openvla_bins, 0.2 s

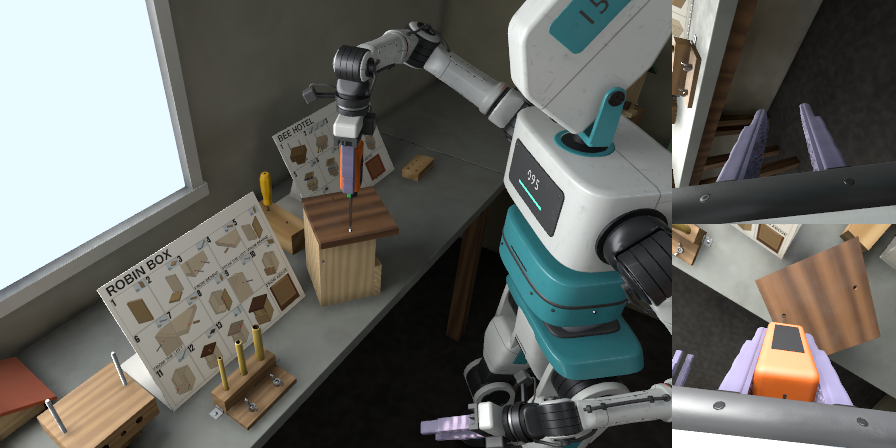R 33 -92 1158, 0 79 61, 24 -59 77, 42. L 199 418 1088, -72 32 61, 68 46 57, 40. Base. Camera 985, -1 -79 -61

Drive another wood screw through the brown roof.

129 129 129 128 128 128 64 128 128 128 128 128 128 79 128 128 128
